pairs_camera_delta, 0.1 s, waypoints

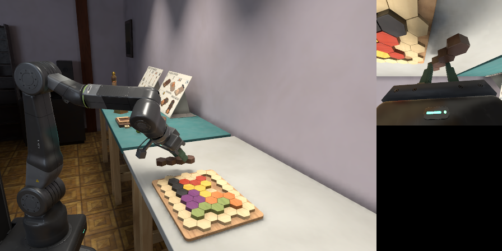R -28 107 860, 43 59 68, -71 -23 66, 32. Camera 1245, 3 -96 -29

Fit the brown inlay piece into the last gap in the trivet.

position x=+24 y=+5 z=-14 rotation rx=-0.6 ry=+12.9 rz=+3.9 grip=-10
